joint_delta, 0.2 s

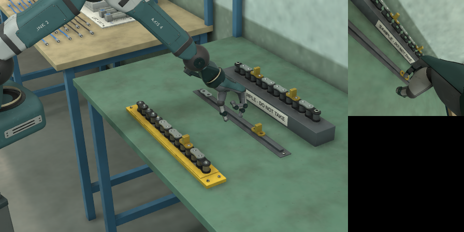R joints 33 51 88 3 -14, 615 -354 76, -6 -14 -99, 93 -37 -1, 20, tips 15 22 124, 15 70 125, 6 43 75. Torso joints 743. Base. Camera -559 -1305 950, 60 62 -50, 70 -72 -5

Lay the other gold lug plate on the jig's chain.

R509571369551483495t500502499i500498500m500500500 B500500500
